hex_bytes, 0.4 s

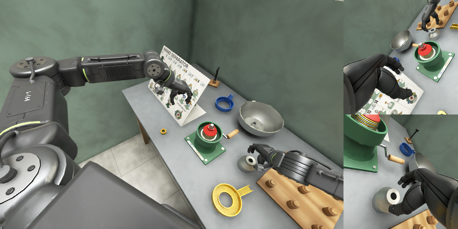R 341 564 225, 0 100 0, 10 0 100, 52, tips 12 7 104, 20 72 106, 5 72 106, -8 34 55, -18 32 50. L 35 415 412, 0 100 0, -98 0 -21, 46, tips 12 -10 105, 20 -68 105, 5 -69 105, -8 -34 55, -18 -33 50. Base. Head 28 50. Camera 1416, 0 77 64, 100 0 0

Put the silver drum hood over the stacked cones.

80080880F80080080058B8008008008008008008008008008008008008008008008008008008008008006CD800800800800800800800800800800800800800800800800800800800800
